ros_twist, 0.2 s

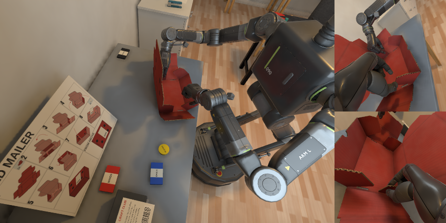R 462 -310 803, 6 10 -99, 33 94 11, 0, tips 12 41 123, 17 52 125, 7 45 61, -10 43 56, -22 42 51. L 383 -66 873, 12 -16 -98, -6 98 -17, 12, tips 15 -27 124, 16 -64 125, 6 -44 74, -10 -40 66, -21 -39 59. Base. Camera 651 392 1503, -19 -53 -83, -98 19 10

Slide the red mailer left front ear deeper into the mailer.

right_twist: {linear: {x: 0.000, y: 0.000, z: 0.000}, angular: {x: 0.00, y: 0.00, z: 0.00}}
right_gripper: {position: 0.000}
right_thumb: {thumb_x: 0.000, thumb_y: 0.000, thumb_z: 0.000}
right_index: {index_x: 0.000, index_y: 0.000, index_z: 0.000}
right_middle: {middle_x: 0.000, middle_y: 0.000, middle_z: 0.000}
right_ring: {ring_x: 0.000, ring_y: 0.000, ring_z: 0.000}
right_little: {little_x: 0.000, little_y: 0.000, little_z: 0.000}
left_twist: {linear: {x: 0.001, y: -0.002, z: 0.001}, angular: {x: 0.00, y: 0.00, z: 0.00}}
left_gripper: {position: 0.014}
left_thumb: {thumb_x: -0.003, thumb_y: 0.021, thumb_z: 0.009}
left_index: {index_x: -0.003, index_y: -0.030, index_z: 0.007}
left_middle: {middle_x: 0.000, middle_y: 0.000, middle_z: 0.000}
left_ring: {ring_x: 0.000, ring_y: 0.000, ring_z: 0.009}
left_little: {little_x: 0.000, little_y: 0.000, little_z: 0.000}
cmd_vel: {linear: {x: 0.000, y: 0.000}, angular: {z: 0.00}}
